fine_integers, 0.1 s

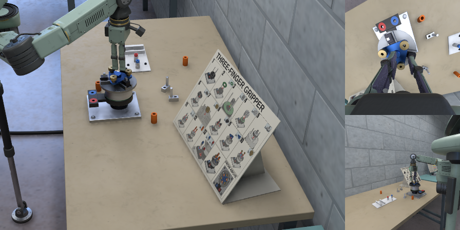R 643 -44 177, -1 0 -100, 12 99 0, 29. Base. Camera 923 -1683 1139, -5 81 -58, 100 8 3
64270,-4414,17739,-1862,-31309,12,2933,0,0,0

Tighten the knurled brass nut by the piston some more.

66037,-4811,17739,6440,-30700,33,2936,-8,7,3
